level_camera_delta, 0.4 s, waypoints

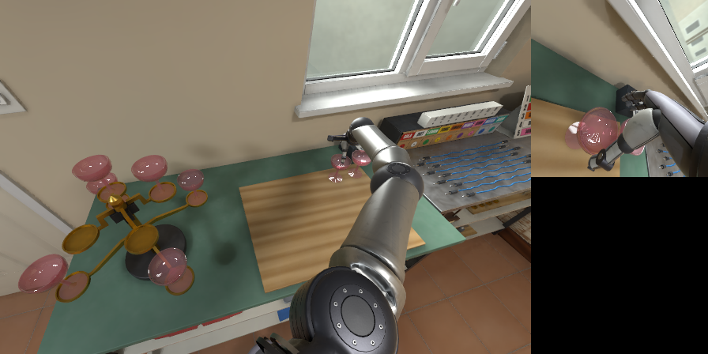R 310 543 660, 0 100 0, 25 0 97, 81, tips 12 -17 100, 18 96 100, 3 96 101, -11 97 99. Base. Head -50 46. Camera 696, 0 72 69, 100 0 0

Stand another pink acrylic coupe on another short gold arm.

R499547502t500500500m500500500r500500500 B500500500 E501500
